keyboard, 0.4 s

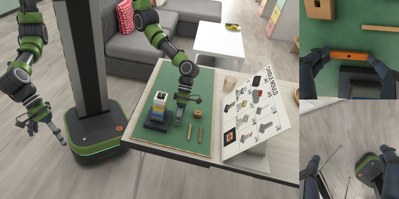R -351 659 528, 5 99 -12, -92 9 39, 126, tips 0 -75 146, 12 74 147, -12 74 147. L 184 729 739, 0 100 1, -27 1 -96, 81, tips 0 50 146, 12 -48 146, -12 -49 146. Base. Camera 1518, 4 65 76, 100 -6 0

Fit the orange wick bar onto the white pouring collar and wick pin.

L> r14 x17 thumb 0 -6 -1 index 0 4 0 middle 0 3 0
